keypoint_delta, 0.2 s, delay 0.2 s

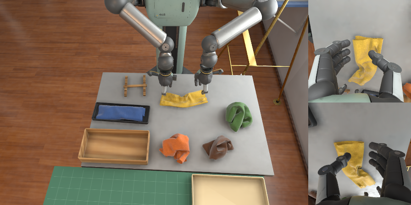R 27 1031 752, 1 100 4, 19 -4 98, 42, tips 0 -30 144, 23 30 146, 0 30 146, -23 30 146. L 229 1030 755, 0 100 2, 14 2 -99, 43, tips 0 30 144, 23 -30 146, 0 -30 146, -23 -30 146. Base. Camera 1870, -3 84 54, 100 4 0

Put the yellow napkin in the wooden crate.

R502532495495500508505499497t500500500i500498500m500498500r500498500 L496533500504501511494498500t500500500i500502500m500501501r500502500
